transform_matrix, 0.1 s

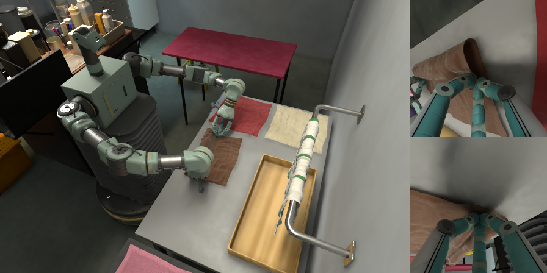R 575 -144 801, -28 30 -91, -96 -8 27, 0, tips 0 -8 148, 5 5 149, -5 5 148. L 571 122 801, -15 -55 -82, -26 82 -51, 0, tips 0 4 148, 9 -7 148, -7 -4 149. Base. Camera 925 -731 1769, -31 61 -73, 91 41 -4
right matrix: -0.008 -0.960 -0.280 0.575 -0.951 -0.079 0.298 -0.144 -0.308 0.269 -0.913 0.801; gripper: 0.000; thumb: 0.000 -0.008 0.148; index: 0.005 0.005 0.149; middle: -0.005 0.005 0.148
left matrix: -0.954 -0.259 -0.150 0.571 -0.136 0.823 -0.551 0.122 0.266 -0.506 -0.821 0.801; gripper: 0.000; thumb: 0.000 0.004 0.148; index: 0.009 -0.007 0.148; middle: -0.007 -0.004 0.149
base: 0.000 0.000 0.000

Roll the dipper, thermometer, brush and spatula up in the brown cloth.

right matrix: -0.009 -0.960 -0.281 0.570 -0.951 -0.078 0.298 -0.143 -0.308 0.270 -0.912 0.800; gripper: 0.011; thumb: 0.000 0.010 0.138; index: -0.015 -0.009 0.134; middle: 0.012 -0.007 0.135
left matrix: -0.954 -0.259 -0.151 0.566 -0.136 0.823 -0.551 0.121 0.267 -0.505 -0.821 0.798; gripper: 0.010; thumb: 0.000 -0.012 0.139; index: -0.010 0.005 0.135; middle: 0.013 0.008 0.135
